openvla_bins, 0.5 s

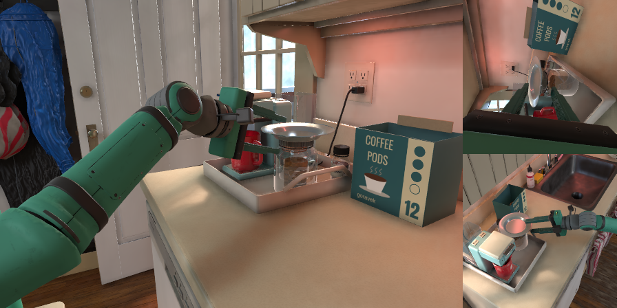R 97 -43 725, 69 11 71, -20 98 5, 60. Camera 318, -3 -96 -27

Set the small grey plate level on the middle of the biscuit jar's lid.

115 126 115 128 128 128 119
